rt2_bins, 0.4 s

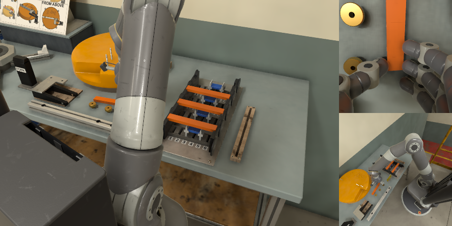R 436 359 27, 6 9 -99, 94 32 8, 19, tips 0 -22 175, 30 18 178, 0 20 178, -30 17 177. Base. Camera -173 -279 672, 62 47 -63, 60 -80 0

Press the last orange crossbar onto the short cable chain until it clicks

0 151 87 127 129 128 138 248 128 128 128 128 128 128 128 128 128 128 128 128 128 128 128
